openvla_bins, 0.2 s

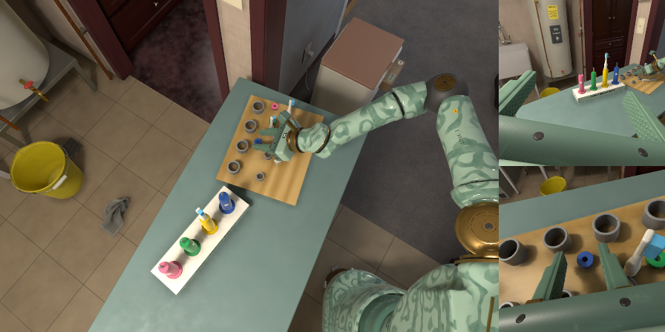R 32 -78 976, -73 -6 68, 38 -87 32, 40. L 39 515 415, -51 -77 39, 84 -35 41, 110. Base. Camera 1781, -3 -36 -93

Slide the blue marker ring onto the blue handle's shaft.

126 129 135 128 127 129 93 128 128 128 128 128 128 255 128 128 128
